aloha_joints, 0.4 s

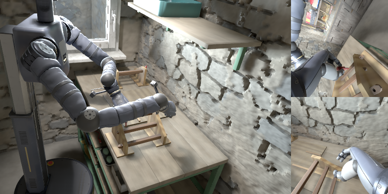R joints 53 41 -52 77 88 -53 10, 631 -158 234, -18 52 -84, 94 34 0, 36, tips 15 21 124, 24 73 125, 7 72 125, -10 40 66, -21 39 60. L joints 53 1 -82 99 21 -72 12, 442 -171 189, 41 13 -90, -30 95 1, 2, tips 16 -35 124, 16 -59 125, 7 -44 67, -10 -41 59, -21 -40 54. Torso joints 819. Base. Camera 368 -1132 907, 14 85 -51, 99 -10 12
[0.927, 0.026, -1.425, 1.736, 0.372, -1.265, 0.210, 0.02, 0.016, -0.035, 0.124, 0.016, -0.059, 0.125, 0.007, -0.044, 0.067, -0.010, -0.041, 0.059, -0.021, -0.040, 0.054, 0.932, 0.708, -0.914, 1.352, 1.532, -0.931, 0.180, 0.38, 0.015, 0.021, 0.124, 0.024, 0.073, 0.125, 0.007, 0.072, 0.125, -0.010, 0.040, 0.066, -0.021, 0.039, 0.060, 0.819, 0.000, 0.000, 0.000]

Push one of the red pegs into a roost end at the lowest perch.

[0.877, -0.129, -1.566, 1.528, 0.222, -1.204, 0.374, 0.00, 0.017, -0.039, 0.123, 0.017, -0.055, 0.124, 0.006, -0.044, 0.067, -0.010, -0.042, 0.060, -0.021, -0.040, 0.054, 0.932, 0.708, -0.914, 1.353, 1.531, -0.930, 0.181, 0.38, 0.015, 0.021, 0.124, 0.024, 0.074, 0.125, 0.007, 0.072, 0.125, -0.010, 0.040, 0.066, -0.021, 0.039, 0.060, 0.819, 0.000, 0.000, 0.000]
